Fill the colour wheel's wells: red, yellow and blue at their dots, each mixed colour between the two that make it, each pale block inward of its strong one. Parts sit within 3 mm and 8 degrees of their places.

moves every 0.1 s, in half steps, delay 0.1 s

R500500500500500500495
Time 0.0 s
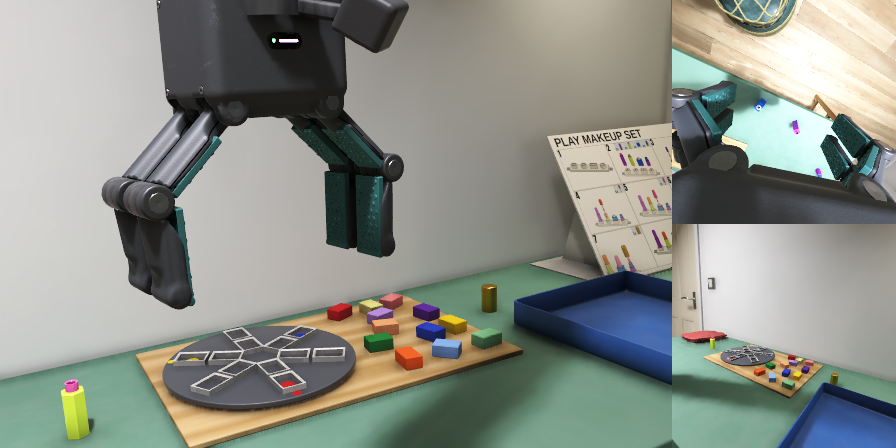C512 R489524337500600500421500439112e569461426

R503500511500504500500
R511504530500508500491
R519506553500512500500
R527510571500518500495
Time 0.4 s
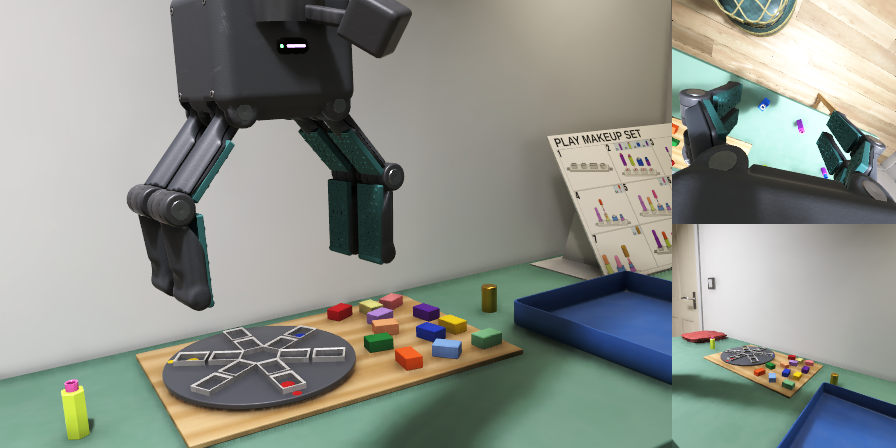C512 R490525342499600500418500442102e572461428

R531514587500520500500
R533516594500520500495
R534518598500520500500
R536520599501522498495
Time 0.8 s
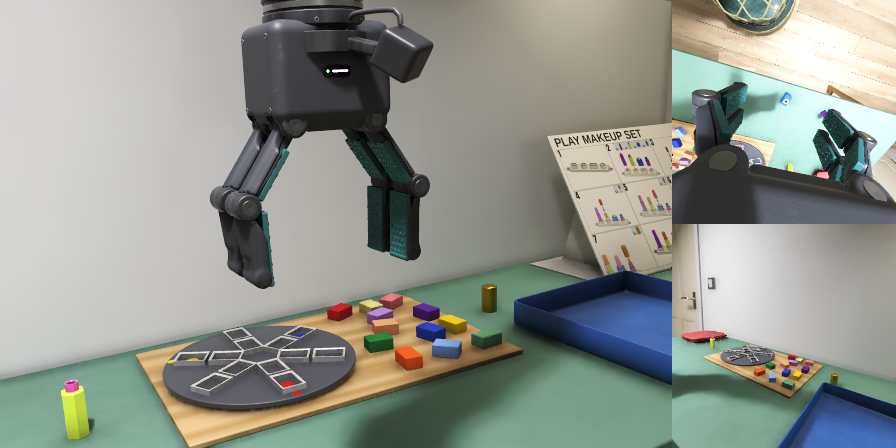C512 R498528363499600500410499457094e588463443

R535520596501522498500
R535522596502520501495
R533522596502520501500
R534524598501520498494
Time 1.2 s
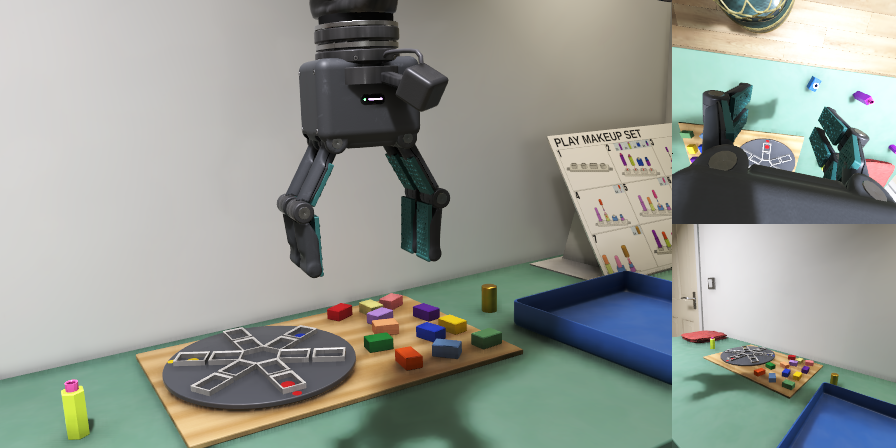C512 R504532382499600500405499470085e600466451

R533526596501520498500
R533528594500520500495
R533528594502522501500
R535530596502522501495
